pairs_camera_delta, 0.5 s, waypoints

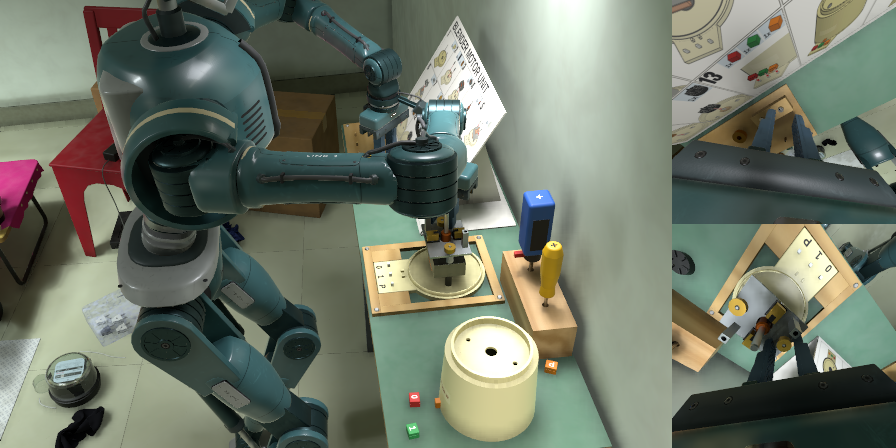R 191 -10 1304, 8 77 63, -86 -27 43, 26. L 108 -152 1573, 7 77 64, -66 51 -55, 25. Base. Camera 1734, -7 -77 -63

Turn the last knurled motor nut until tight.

R: position x=+0 y=+0 z=+0 rotation rx=+1.9 ry=+21.0 rz=+17.1 grip=-14 | L: position x=+0 y=+0 z=+0 | base forward=+0 left=+0 turn_left=+0.0
